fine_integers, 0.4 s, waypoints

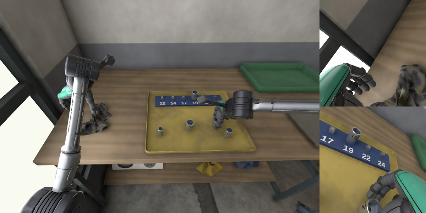R 501 -239 31, 0 1 -100, 95 -32 0, 35, tips 15 21 124, 24 71 125, 7 70 126, -10 40 66, -21 39 60. L 508 264 114, 0 1 -100, -50 -87 -1, 60, tips 15 -9 124, 21 -84 126, 4 -85 125, -12 -85 122, -28 -87 109. Base. Head -1 39. Camera 128 -1 488, 71 -1 -70, -1 -100 0
50072,-23858,3132,-25554,-18250,-105,3478,1488,2082,12449,2382,7115,12548,658,7005,12582,-980,4010,6583,-2116,3896,5958,50771,26381,11363,-30268,8139,85,6017,1497,-924,12408,2116,-8423,12552,439,-8458,12547,-1249,-8504,12173,-2798,-8730,10897,0,0,0,-115,6807

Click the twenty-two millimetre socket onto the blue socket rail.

50081,-23853,2597,-25575,-18250,-129,2063,1494,2803,12452,2381,6314,12549,658,6332,12543,-985,4001,6582,-2092,3893,5956,50748,26384,11380,-30271,8140,78,6015,1518,-921,12429,2128,-8455,12539,360,-8376,12564,-1214,-8525,12124,-2791,-8735,10895,-1,1,0,-116,6778
